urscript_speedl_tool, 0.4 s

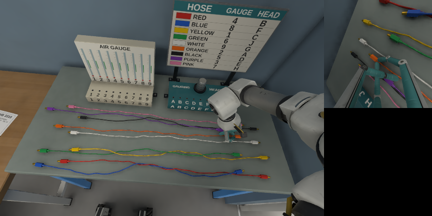R 374 679 293, 51 86 -2, -86 51 4, 33, tips 0 53 154, 7 1 199, -8 1 199. Base. Camera 692, 5 84 54, 100 -6 0

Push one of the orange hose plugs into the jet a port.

speedl(in_tool([-0.008, -0.007, -0.039, -0.06, 0.01, 0.02]), a=5)
rq_move(209)
set_thumb([0.000, 0.000, 0.000])
set_index([0.000, 0.000, 0.000])
set_middle([0.000, 0.000, 0.000])
set_base([0.000, 0.000, 0.000])
